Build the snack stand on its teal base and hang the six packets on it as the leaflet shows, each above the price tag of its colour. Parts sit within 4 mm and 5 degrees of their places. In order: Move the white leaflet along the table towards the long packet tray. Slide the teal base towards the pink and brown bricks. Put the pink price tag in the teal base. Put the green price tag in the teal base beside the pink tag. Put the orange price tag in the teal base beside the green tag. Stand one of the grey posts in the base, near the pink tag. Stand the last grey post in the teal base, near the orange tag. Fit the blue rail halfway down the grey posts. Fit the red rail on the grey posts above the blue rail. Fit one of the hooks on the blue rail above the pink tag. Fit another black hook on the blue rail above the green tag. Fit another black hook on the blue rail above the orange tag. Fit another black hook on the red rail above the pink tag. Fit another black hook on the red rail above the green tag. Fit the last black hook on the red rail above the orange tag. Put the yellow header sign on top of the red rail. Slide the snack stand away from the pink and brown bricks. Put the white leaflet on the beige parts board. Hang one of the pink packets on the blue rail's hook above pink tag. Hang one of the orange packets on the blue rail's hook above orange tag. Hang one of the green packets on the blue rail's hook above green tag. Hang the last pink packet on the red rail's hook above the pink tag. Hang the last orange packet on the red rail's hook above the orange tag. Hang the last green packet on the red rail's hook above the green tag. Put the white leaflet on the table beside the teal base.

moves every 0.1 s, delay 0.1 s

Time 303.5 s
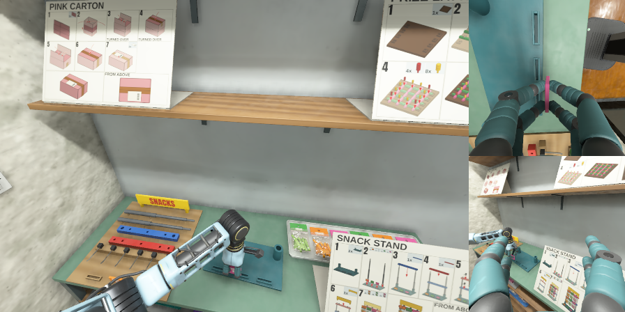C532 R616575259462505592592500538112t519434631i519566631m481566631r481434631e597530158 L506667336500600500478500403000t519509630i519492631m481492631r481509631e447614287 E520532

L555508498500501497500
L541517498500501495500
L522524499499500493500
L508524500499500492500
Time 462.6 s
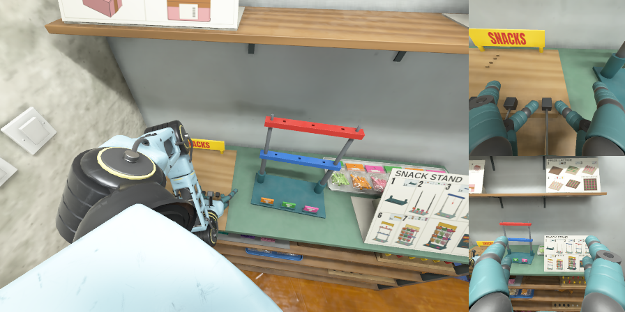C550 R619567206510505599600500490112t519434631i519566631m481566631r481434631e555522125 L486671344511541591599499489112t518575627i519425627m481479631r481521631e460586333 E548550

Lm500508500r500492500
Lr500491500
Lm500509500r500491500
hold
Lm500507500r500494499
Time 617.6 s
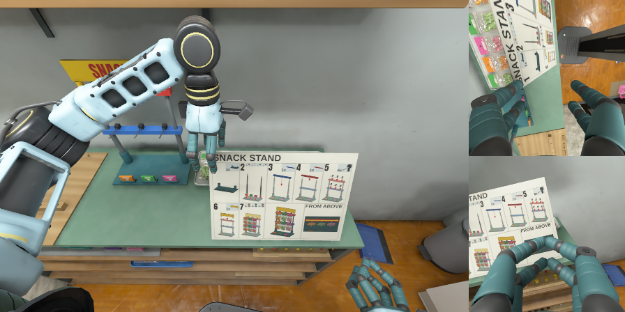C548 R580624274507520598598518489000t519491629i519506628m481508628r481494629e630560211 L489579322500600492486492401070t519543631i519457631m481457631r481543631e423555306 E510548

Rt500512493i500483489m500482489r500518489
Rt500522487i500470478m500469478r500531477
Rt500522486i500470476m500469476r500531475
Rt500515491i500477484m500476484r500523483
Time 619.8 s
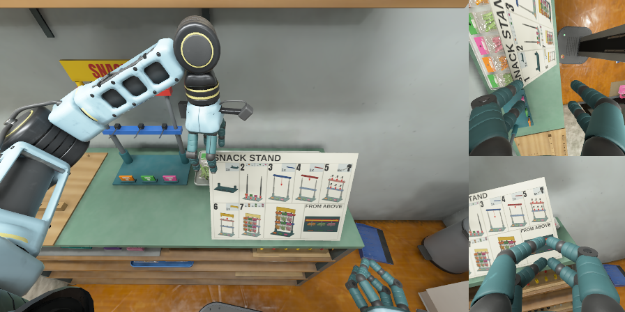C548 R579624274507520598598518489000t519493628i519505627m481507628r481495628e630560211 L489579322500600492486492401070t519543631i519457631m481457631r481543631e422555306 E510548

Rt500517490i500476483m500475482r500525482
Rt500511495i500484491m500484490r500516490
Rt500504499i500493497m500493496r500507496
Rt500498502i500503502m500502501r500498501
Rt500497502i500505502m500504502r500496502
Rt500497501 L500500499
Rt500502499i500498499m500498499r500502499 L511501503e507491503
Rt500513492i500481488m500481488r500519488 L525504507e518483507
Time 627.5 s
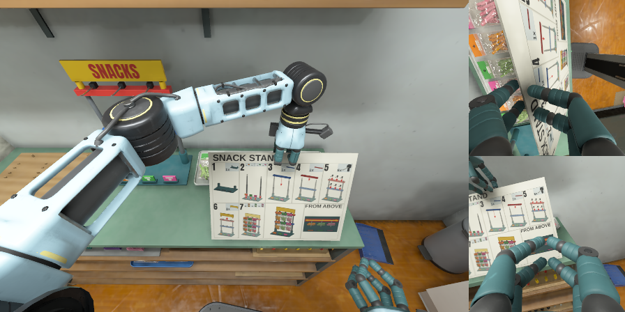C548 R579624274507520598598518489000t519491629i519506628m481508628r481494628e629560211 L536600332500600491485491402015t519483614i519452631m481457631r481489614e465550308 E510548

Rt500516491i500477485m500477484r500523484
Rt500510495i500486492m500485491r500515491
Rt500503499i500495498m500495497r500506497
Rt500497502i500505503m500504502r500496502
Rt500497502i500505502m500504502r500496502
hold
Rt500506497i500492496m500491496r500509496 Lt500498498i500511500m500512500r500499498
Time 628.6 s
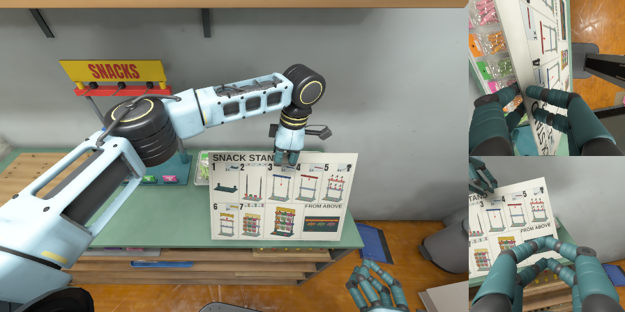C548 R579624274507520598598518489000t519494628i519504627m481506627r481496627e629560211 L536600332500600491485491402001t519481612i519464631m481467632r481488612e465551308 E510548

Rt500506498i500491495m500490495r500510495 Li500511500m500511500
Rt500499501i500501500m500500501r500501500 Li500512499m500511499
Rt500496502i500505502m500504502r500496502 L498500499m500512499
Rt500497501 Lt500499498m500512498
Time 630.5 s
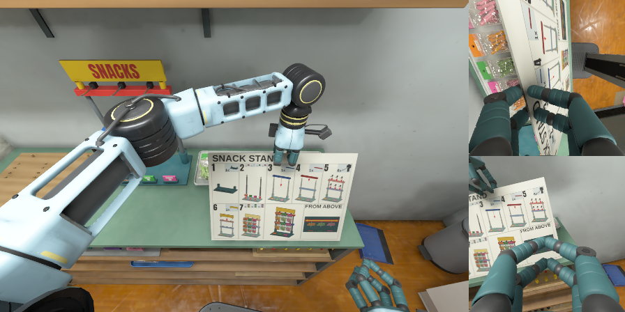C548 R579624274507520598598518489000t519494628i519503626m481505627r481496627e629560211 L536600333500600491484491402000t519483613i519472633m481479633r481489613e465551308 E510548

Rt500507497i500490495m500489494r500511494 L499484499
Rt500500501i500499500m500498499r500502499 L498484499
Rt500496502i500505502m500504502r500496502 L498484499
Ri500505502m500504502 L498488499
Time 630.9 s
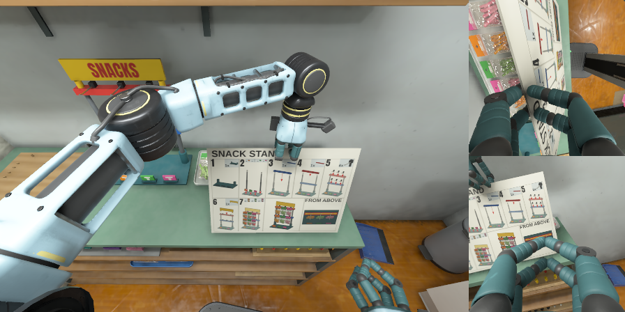C548 R579624274507520598598518489000t519492629i519505627m481507628r481494628e629560211 L536594333500600491485491402000t519482613i519472633m481479633r481489614e465547308 E510548

L499492499
Rt500509495i500487493m500487493r500513493
Rt500520488i500472481m500472481r500528481
Rt500524485i500467475m500467475r500532475
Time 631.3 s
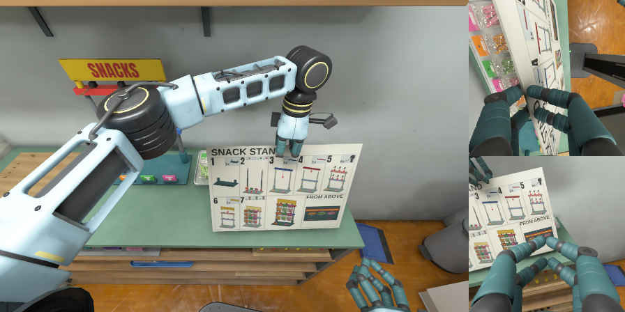C548 R579624274507520598598518489000t519493628i519505627m481507628r481495628e629560211 L536592333500600491485491402000t519482613i519472633m481479633r481489614e466546307 E510548

Rt500517490i500477484m500476483r500524483
Rt500510495i500485491m500484490r500515490
Rt500504499i500494498m500494497r500506497
Rt500497502i500504502m500503502r500497502
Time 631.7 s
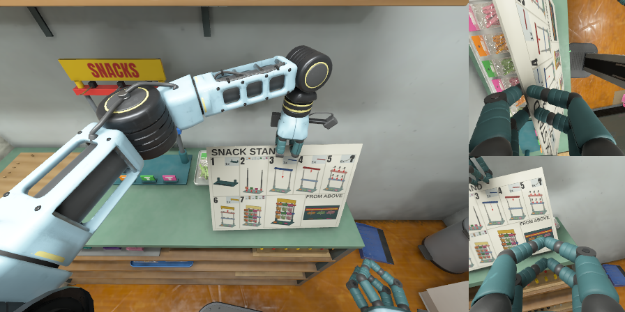C548 R579624274507520598598518489000t519493628i519503626m481506627r481495627e629560211 L536592333500600491485491402000t519482613i519471633m481479633r481489614e466546307 E510548

Rt500497502i500505502m500504502r500496502
Rt500497501
Rt500502499i500498499m500499499r500501499
Rt500513493i500481490m500482489r500518489
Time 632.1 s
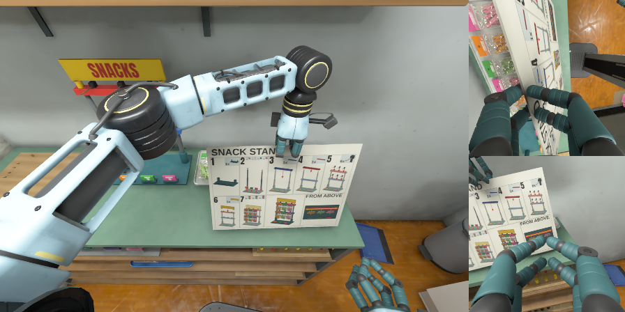C548 R579624274507520598598518489002t519490630i519508628m481509629r481492629e629560211 L536592333500600491485491402000t519482613i519471633m481479633r481489614e466546307 E510548

Rt500523486i500469478m500469477r500531477
Rt500522486i500469476m500469476r500531476
Rt500518489i500475481m500475482r500525481
Rt500512494i500483489m500483489r500517489
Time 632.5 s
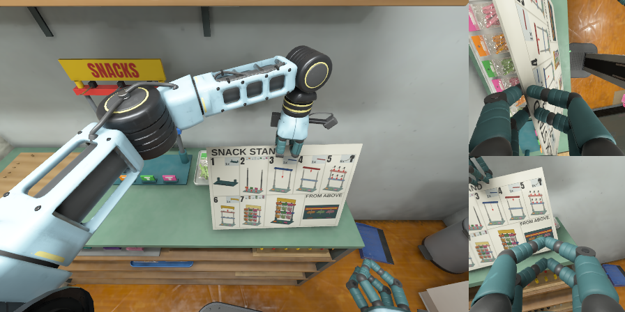C548 R579624274507520598598518489000t519494628i519503627m481505627r481496627e629560211 L536592333500600491485491402000t519482613i519471633m481479633r481489614e466546307 E510548

Rt500505497i500492495m500492495r500508495 L495495494
Rt500499501i500501501m500501501r500499501 L491491488499501500500
Rt500496502i500505502m500505502r500495502 L486486482499502499500
L482482477499502499500
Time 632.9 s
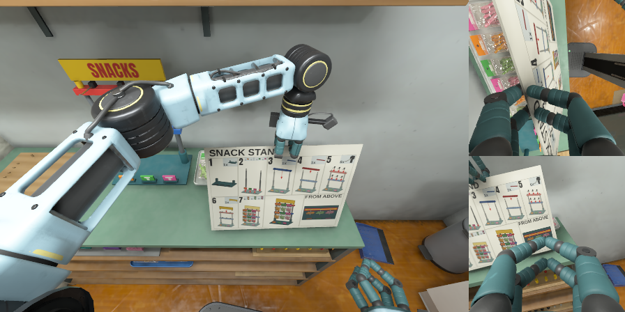C548 R579624274507520598598518489000t519492629i519505627m481507627r481494627e629560211 L534591330500600491484491402000t519482613i519471633m481479633r481489614e464545308 E510548

Rt500499501i500502501m500501501r500498501 L475481476499502500500
Rt500511494i500484491m500484491r500516491 L467482477499502500500
Rt500522487i500470479m500470479r500530479 L458487483
Rt500522485i500469476m500469476r500531476 L451492489e454500502
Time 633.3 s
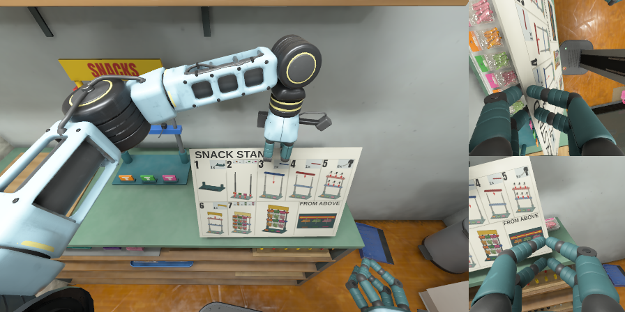C548 R579624274507520598598518489000t519493628i519504627m481506627r481495627e629560211 L525585322501600491481492402000t519482613i519471633m481479633r481489614e453544310 E510548

Rt500515492i500479486m500478486r500522486 L446495494e451502499
Rt500508496i500487492m500487493r500513492 L443497496e449500495
Rt500502499i500496498m500496498r500504498 L442498497
Rt500496502i500505502m500505502r500495502 L443497497
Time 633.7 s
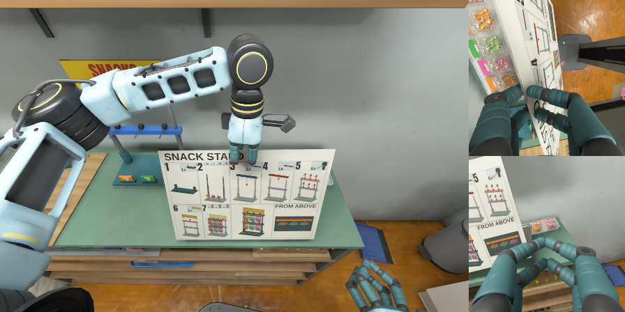C548 R579624274507520598598518489000t519493628i519504627m481506627r481495627e630560211 L507584320501600491481491402000t519482613i519471633m481479633r481489614e435545310 E510548

Rt500496502i500505502m500505502 L444497497
L445498497
Rt500506497i500492496m500491496r500509496 L448498497
Rt500518491i500476486m500475486r500524486 L454498497
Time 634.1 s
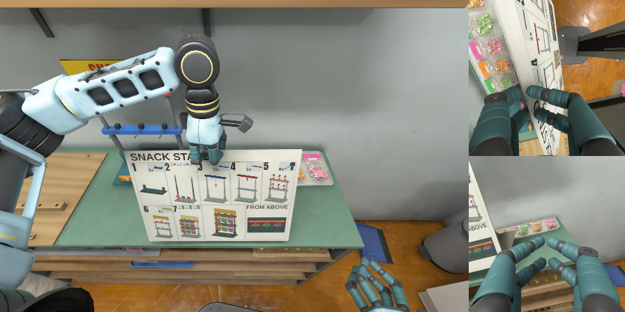C548 R579624274507520598598518489003t519489630i519508628m481510628r481491628e630560211 L487583319501600491481491402000t519482613i519471633m481479633r481489614e417547304 E510548

Rt500525485i500467475m500466475r500534475 L463498498
Rt500518489i500474481m500473481r500527481 L472498498
Rt500512494i500483489m500482489r500518489 L483498499
Rt500505497i500492495m500491495r500509495 L492499499
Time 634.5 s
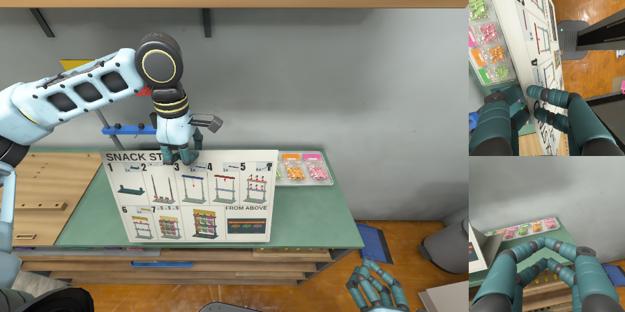C548 R580624274507520598598518489000t519494628i519503626m481505627r481496627e630560211 L475583319501600491481491402000t519482613i519471633m481479633r481489614e406548298 E510548

Rt500499501i500501501m500500501r500500501
Rt500496502i500505502m500504502r500496502 L499499499
hold
Rt500499500i500502500m500501500r500499500
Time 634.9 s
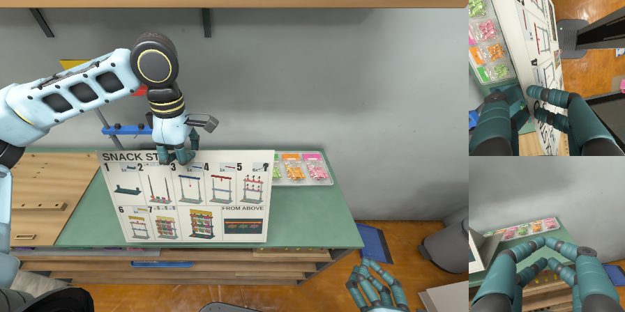C548 R579624274507520598598518489000t519491630i519506628m481508628r481493629e630560211 L473583319500600490481490402000t519482613i519471633m481479633r481489614e405548296 E510548

Rt500511494i500484491m500484491r500516491
Rt500522487i500470479m500470479r500530479
Rt500522486i500469477m500469477r500531476 L501499499
Rt500515492i500479486m500478485r500522485
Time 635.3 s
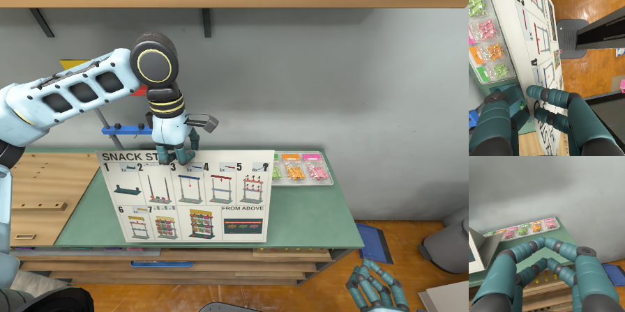C548 R580624274507520598598518489000t519493628i519503626m481506627r481496627e630560211 L473583319500600490481490402000t519482613i519471633m481479633r481489614e405548296 E510548

Rt500509496i500488493m500486492r500514492
Rt500502500i500497499m500496498r500505498
Rt500496502i500506503m500504502r500496502 L499499498
Rm500504502r500496502
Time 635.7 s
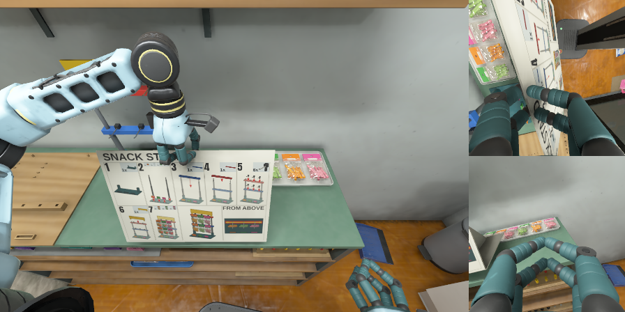C548 R579624274507520598598518489000t519492629i519504627m481507627r481495628e630560211 L474583319500600490481490402000t519482613i519471633m481479633r481489614e405548297 E510548

hold
Rt500507497i500490495m500490495r500510495
Rt500518490i500475484m500475484r500525484 B499502500
Rt500525484i500467474m500466474r500533473 B498510500
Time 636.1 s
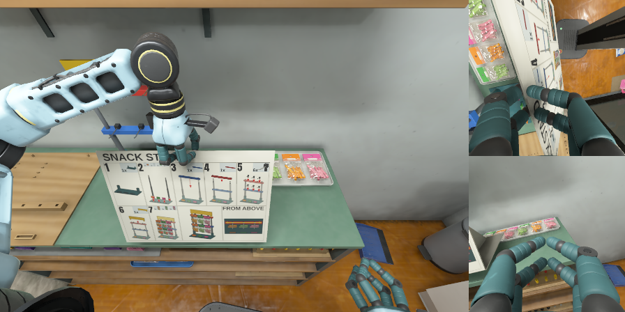C548 R579624274507520598598518489000t519492629i519505627m481507628r481494628e630560211 L474583319500600490481490402000t519482613i519471633m481479633r481489614e405548297 E510548

Rt500518490i500476483m500474483r500525482 B495523500
Rt500511495i500484491m500483491r500517490 L495499499 B493535500
Rt500504499i500493497m500492497r500508496 B490545500
Rt500498501i500503501m500502501r500498501 B489553500
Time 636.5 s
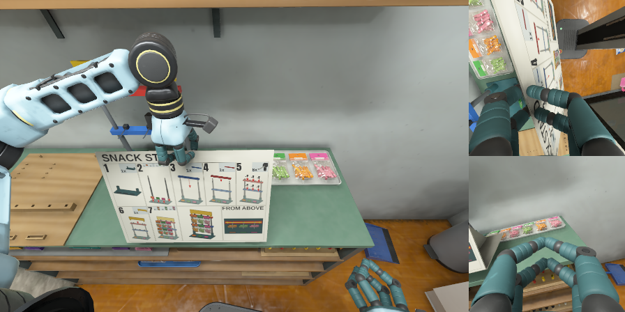C548 R578624274507520598598519489000t519493628i519504627m481506627r481496627e630561211 L472583318500600490481490402000t519482613i519471633m481479633r481489614e405548296 E510548

Rt500496502i500505502m500504502r500496502 B488558499
Rt500497501m500503501 B487560499
Rt500501499i500498499m500497498r500503498 B487559500
Rt500514493i500481489m500481489r500519488 B488556500
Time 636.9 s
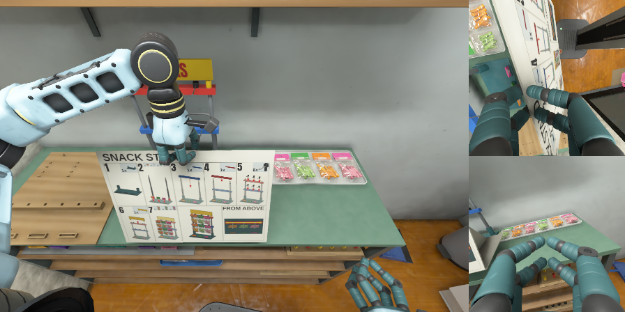C548 R580624274507520598598518489002t519490630i519508628m481509629r481492629e633560211 L474583319500600490481490402000t519482613i519471633m481479633r481489614e408548297 E510548

Rt500523486i500468477m500468477r500532476 B489550500
Ri500472479m500471479r500529478 B491542500
Rt500513493i500480487m500480487r500521487 B494531500
Rt500507496i500489493m500488493r500512493 B496519500
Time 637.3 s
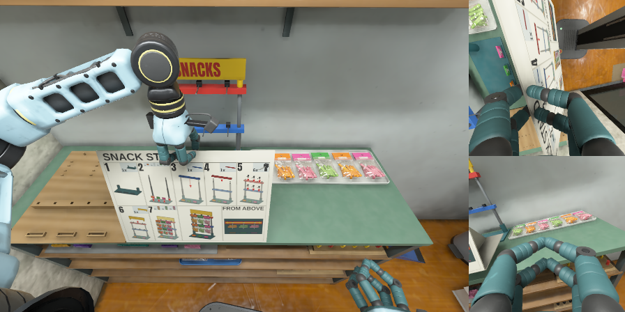C548 R580624274507520598598518489000t519494628i519503626m481505627r481496627e633560211 L474583319501600490481491402000t519482613i519471633m481479633r481489614e408548297 E510548

Rt500501500i500499499m500498499r500503499
Rt500496502i500505502m500505502r500496502
Rt500496502i500505502r500496502
hold
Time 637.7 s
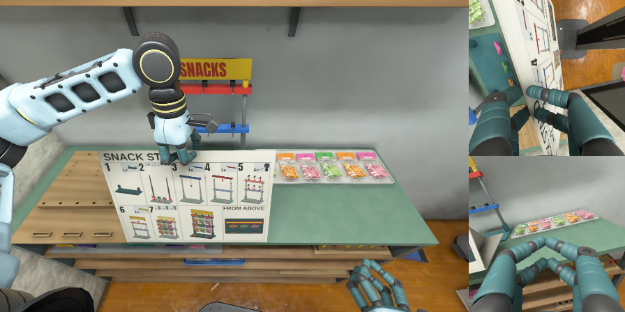C548 R580624274507520598598518489000t519491629i519506627m481508628r481493628e630560211 L474583319500600490481490402000t519482613i519471633m481479633r481489614e405548297 E510548

Rt500505498i500493497m500492497r500507497
Rt500517491i500477487m500477486r500523486
Rt500525484i500466474m500466474r500534473
Rt500519488i500473481m500472480r500528479
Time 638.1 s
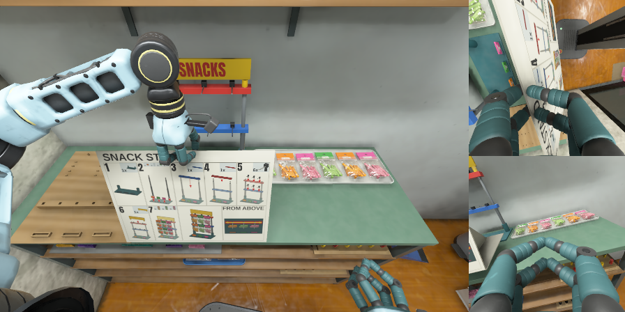C548 R580624274507520598598518489000t519493628i519504627m481506627r481495627e630560211 L474583319500600490481490402000t519482613i519471633m481479633r481489614e405548297 E510548

Rt500513493i500482488m500481488r500519487
Rt500506497i500491495m500490495r500511494
Rt500500501i500501500m500499500r500501500
Rt500496502i500505502m500504502r500496502
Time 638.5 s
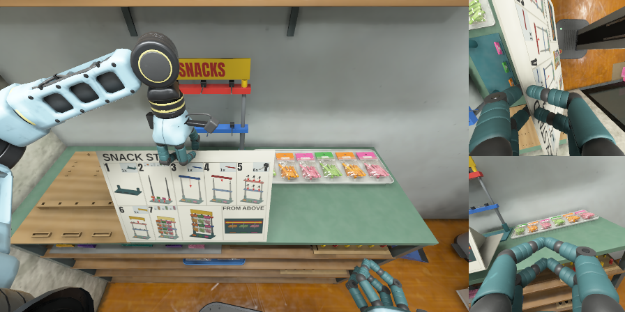C548 R579624274507520598598518489000t519493628i519504627m481506627r481495627e630560211 L474583319500600490481490402000t519482613i519471633m481479633r481489614e405548297 E510548

Ri500505502
E507500
Rt500501500i500500501m500500501r500500501 E530498
Rt500502500i500498500m500498500r500502500 E562496
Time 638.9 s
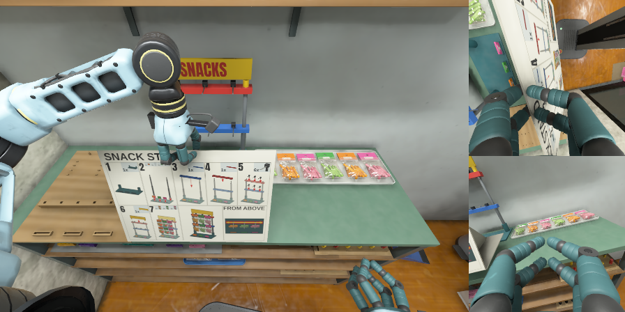C548 R580624273509520598598518488003t519490630i519508628m481509629r481492629e630560209 L475583319500600490480490403000t519482613i519471633m481479633r481489614e406548298 E511548

Rt500503500i500497500m500497500r500503500 E590494
Rt500503500i500497500m500497500r500503500 E602494
E594494
E566496
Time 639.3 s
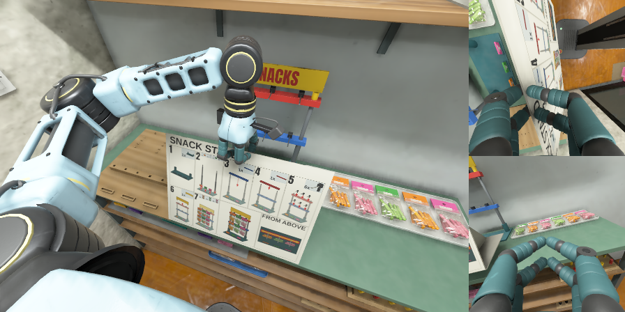C547 R591625242543520588586518453000t519492630i519506629m481508629r481493630e614561164 L510584323496600491446490416000t519482613i519471633m481479633r481489614e438549329 E532547

Rt500502500i500497500r500503499
Rm500497500
Rm500497499
Rt500502499
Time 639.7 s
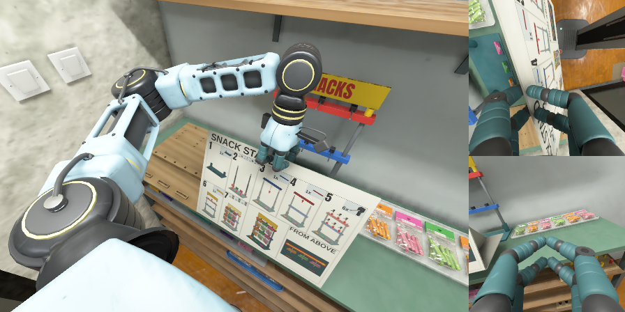C546 R593625227558520579577518439000t519493631i519506630m481507630r481494630e602561146 L526584320495600492432490427000t519482613i519471633m481479633r481489614e456549338 E542546

hold
Rr500503499
hold
L493499503
Ri500497499 L486499508
L475499516
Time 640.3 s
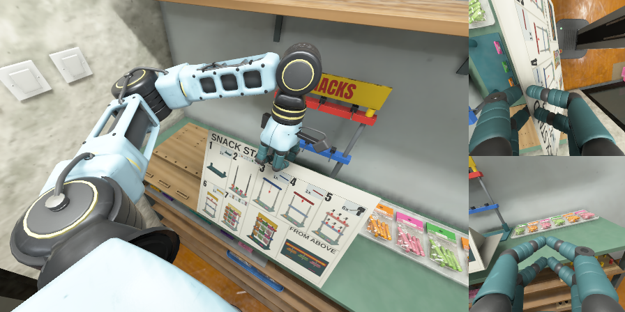C546 R593625227558520579577518439000t519493630i519506630m481507630r481494630e601561146 L525584321495600492432490427000t519482613i519471633m481479633r481489614e456549338 E542546

Rm500497499 L467499522
L459499527
L455499530
L452499532
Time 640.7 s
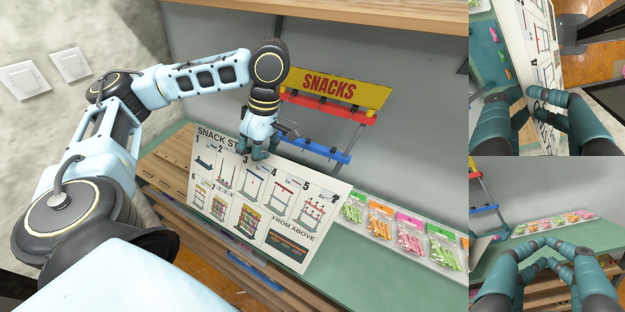C546 R593625227558520579577518439000t519493630i519506630m481507630r481494630e602561146 L513584329496600491432491427000t519482613i519471633m481479633r481489614e444550336 E542546

L451499532
L451499533
L451499533
Rr500504499 L451499533
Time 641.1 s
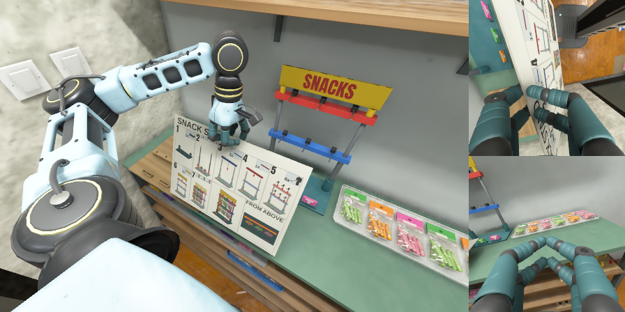C546 R593625227558520579577518439000t519493630i519506630m481507630r481494630e602561146 L496584341496600491432491427000t519482613i519471633m481479633r481489614e429550329 E542546

Rt500503499 L451499533
L451499533501499501500
L451499532
L451499532
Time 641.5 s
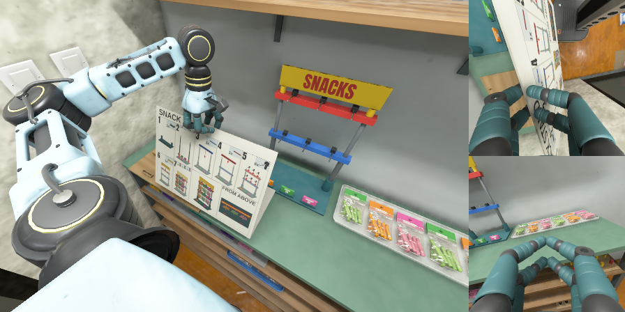C546 R593625227558520579577518439000t519493630i519506630m481507630r481494630e602561146 L479584354496600491433491427000t519482613i519471633m481479633r481489614e418549322 E542546

Rt500502499 L452499532
L452499533
L452499533
L453499531
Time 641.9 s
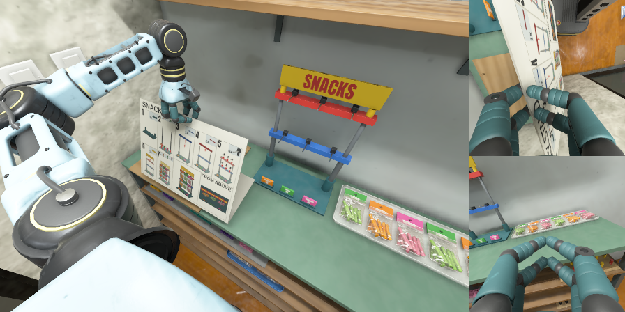C546 R593625227558520579577518439000t519493630i519506630m481507630r481494630e602561146 L461585366496600491433491427000t519482613i519471633m481479633r481489614e413549317 E542546

L457499528501500502500
L465503523
L475508517
L485512509
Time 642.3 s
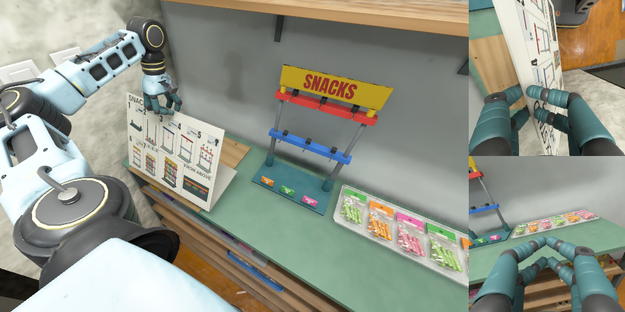C546 R593625227558520579577518439000t519493630i519506630m481507630r481494630e602561146 L446586376495599491433490426000t519482613i519471633m481479633r481489614e412549316 E542546

L493514503
L498513500
L500512499
L501509499
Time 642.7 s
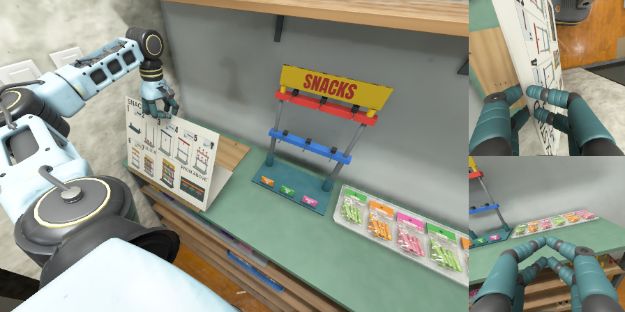C546 R593625227558520579577518439000t519493630i519506630m481507630r481494630e602561146 L443591378494599492433490427000t519482613i519471633m481479633r481489614e412549315 E542546

L501507498
L501504498
L500503498
hold
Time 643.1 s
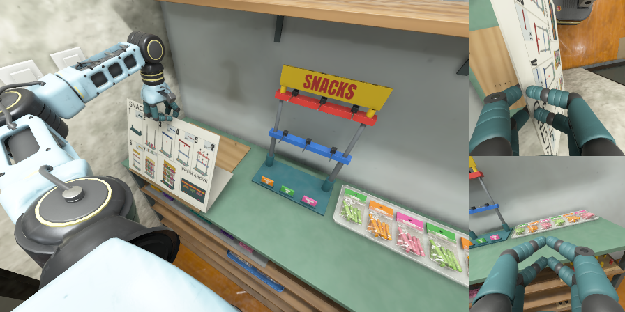C546 R593625227558520579577518439000t519493630i519506630m481507630r481494630e602561146 L444593378494600492433491426000t519481612i519471633m481479633r481489613e411549315 E542546

hold
hold
Lt500505506i500487500m500488500r500505506
Lt500509509i500483500m500484501r500506506
Lt500513512i500483500m500483501r500508507
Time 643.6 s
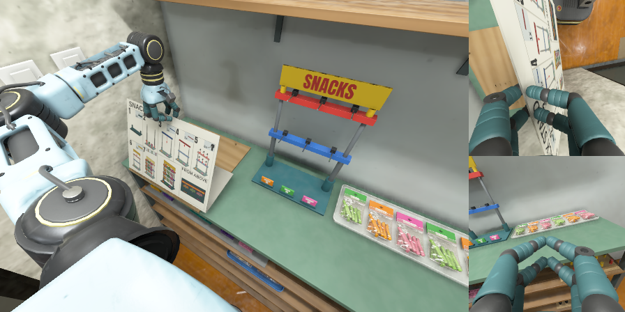C546 R593625227558520579577518439000t519493630i519506630m481507630r481494630e602561146 L443593378494600492433491426000t519483614i519468633m481476633r481490615e411549315 E542546

L501501500500500500500t500506504i500483498m500483500r500507506
L500500499t500498498i500491499r500505505
Lt500494494i500497499m500494499r500500502
Li500501500m500499499r500495498
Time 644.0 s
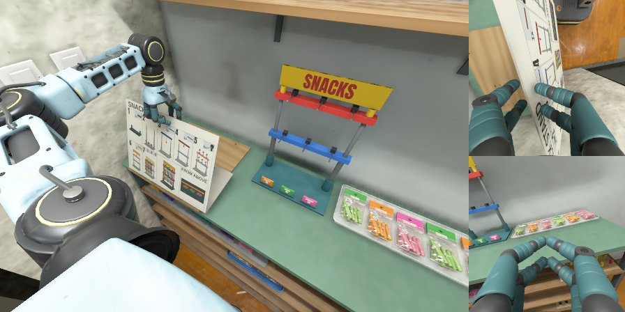C546 R593625227558520579577518439000t519493630i519506630m481507630r481494630e602561146 L444594378494600492433490426023t519489620i519450632m481458634r481498622e411549315 E542546

Lt500496496i500502501m500501500r500495496
Lt500495496r500496496
Lt500498498
Lt500500501
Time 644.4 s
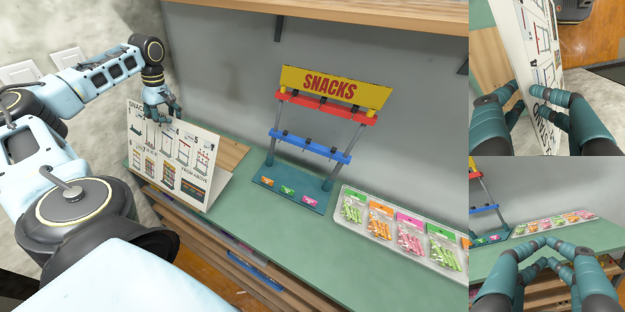C546 R593625227558520579577518439000t519493630i519506630m481507630r481494630e602561146 L443594378494600492433490426016t519484615i519452633m481458634r481493619e411549315 E542546

Lt500502502
Lt500504504
Lt500502502
Lt500501500
L501499499t500499499r500499499
hold
Lt500499499r500499498
hold
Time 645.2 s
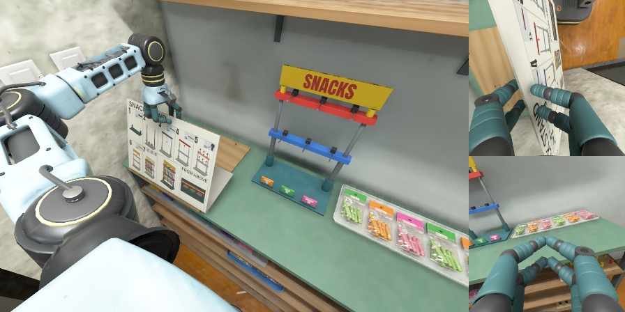C546 R593625227558520579577518439000t519493630i519506630m481507630r481494630e602561146 L444594378494600492433490426018t519486616i519452633m481458634r481493618e411549315 E542546

Lr500499499
hold
Lr500499501
L501494500r500500502
L502485501
L504475500r500501502
L506468495
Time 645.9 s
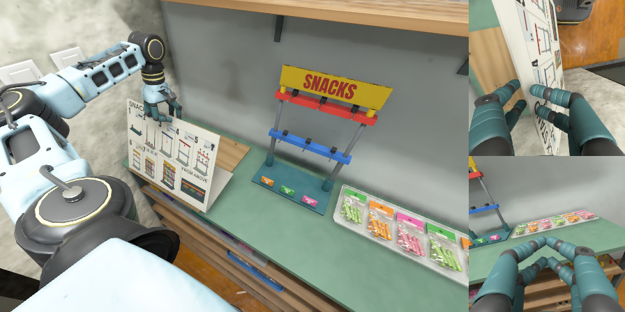C546 R593625227558520579577518439000t519493630i519506630m481507630r481494630e602561146 L444592378494600492433491426017t519486616i519452633m481458634r481492619e412549316 E542546

L507466481r500500499
L507469462i500500499m500499499
L506474453i500499498m500499498
L504480456
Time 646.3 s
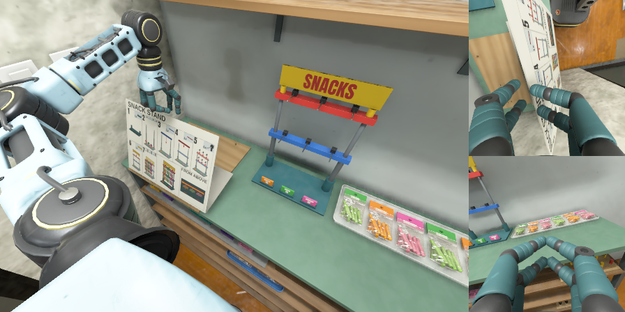C546 R593625227558521579577518439000t519493630i519506630m481507630r481494630e602561146 L446581372494600493433491426017t519485616i519452633m481458634r481493619e411548314 E542546

L503487469
hold
L501498495m500500499
hold
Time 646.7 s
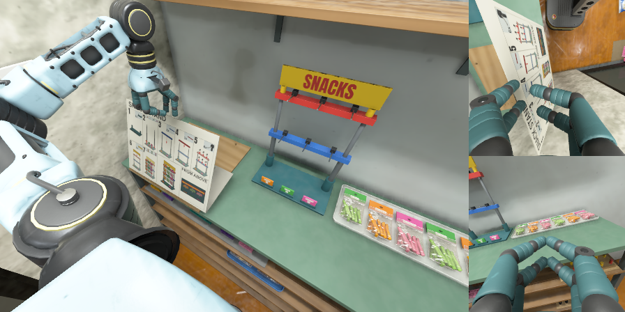C546 R593625227558520579577518439000t519493630i519506630m481507630r481494630e602561147 L448575361494600493433491426018t519485616i519451631m481457632r481493618e406547309 E542546

hold
hold
R500500499
R500501502499498498500
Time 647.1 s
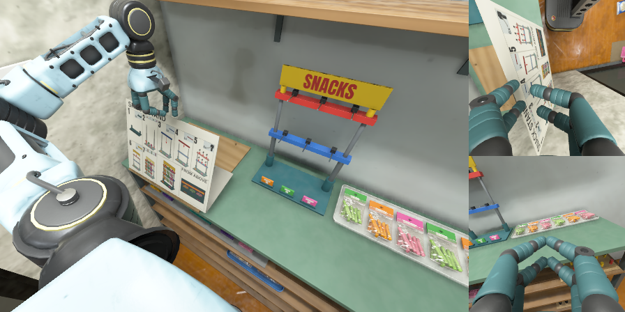C546 R593625227558520579577518439000t519493630i519506630m481507630r481494630e602561146 L448575361494600492433490426018t519485616i519451631m481458631r481493618e406547309 E542546

R501502508497494496500
R502504515494489493500
R504506521491484489500
R505507525487479485500
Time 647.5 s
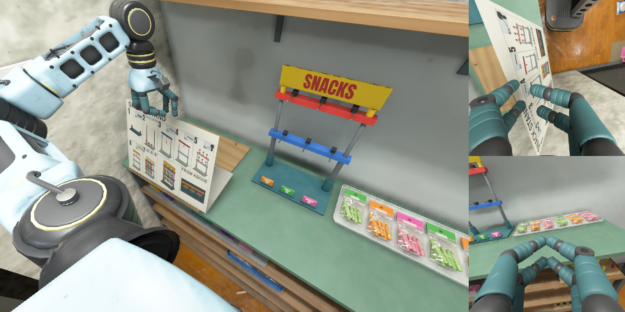C546 R593626230554521582581513443000t519493630i519506630m481507630r481494630e602561147 L448575361494600492433490426018t519485616i519451631m481458631r481493618e407547309 E542546

R508509527484475481500
R511510528482472477500
R515510527479469474500
R520509523476467470500
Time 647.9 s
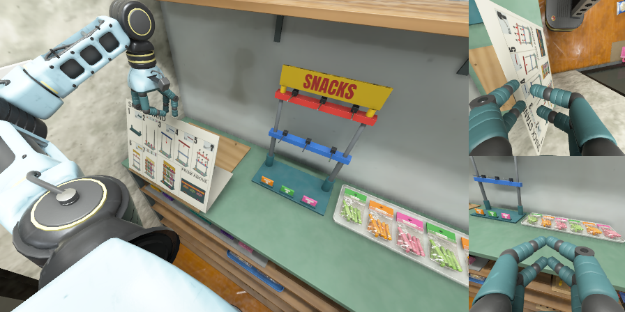C546 R595629240534526590594485469000t519493630i519506630m481507630r481494630e604558147 L448575361494600492433490426018t519485616i519451631m481458631r481493618e406547309 E542546

R527508516474466467500e499482497 Le499500500
R534505509472465465500e497483495
R543500500471465464500e495483494
R549494489469466465500e494482493
